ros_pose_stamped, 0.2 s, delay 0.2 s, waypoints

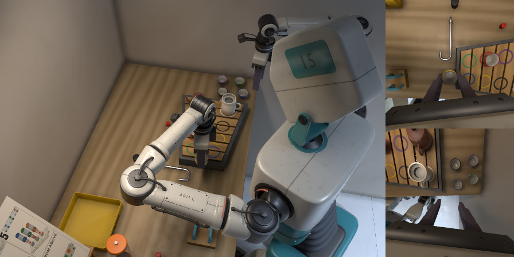R 409 -320 138, 0 0 -100, 33 -94 0, 56. L 360 84 100, 0 1 -100, 62 -79 -1, 44. Base. Camera -95 645 1159, 41 -47 -78, -76 -65 -1
right_pose: {position: {x: 0.4094, y: -0.3200, z: 0.1382}, orientation: {x: 0.986, y: 0.169, z: 0.000, w: 0.000}}
right_gripper: {position: 0.0559}
left_pose: {position: {x: 0.3603, y: 0.0840, z: 0.0998}, orientation: {x: -0.945, y: -0.327, z: 0.000, w: 0.005}}
left_gripper: {position: 0.0439}
base: {forward: 0.0000, left: 0.0000, turn_left: 0.000}

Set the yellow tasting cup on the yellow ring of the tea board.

right_pose: {position: {x: 0.4103, y: -0.3193, z: 0.1378}, orientation: {x: 0.986, y: 0.169, z: 0.001, w: 0.001}}
left_pose: {position: {x: 0.3813, y: -0.0168, z: 0.0998}, orientation: {x: -0.952, y: -0.305, z: 0.002, w: 0.001}}
left_gripper: {position: 0.0400}
